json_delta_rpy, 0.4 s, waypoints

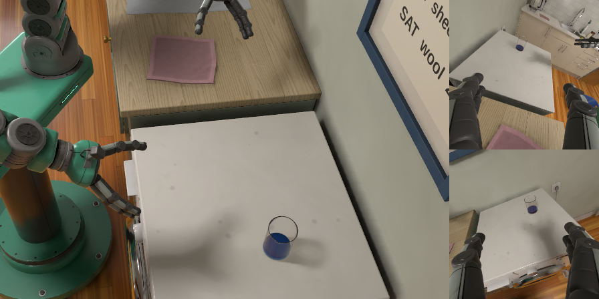R 576 -191 1100, 75 42 -51, 36 -91 -21, 126, tips 0 -75 146, 12 74 147, -12 74 147. L 552 312 1112, 50 -71 -50, -66 -68 30, 126, tips 0 75 145, 12 -74 147, -12 -74 147. Camera 919 -725 2031, -18 59 -79, 91 40 9

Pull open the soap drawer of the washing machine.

{"right": {"position": {"x": 0.0, "y": 0.0, "z": 0.2}}, "left": {"position": {"x": 116.1, "y": -103.5, "z": -36.7}, "rotation": {"roll": 3.0, "pitch": -3.8, "yaw": 21.8}}}
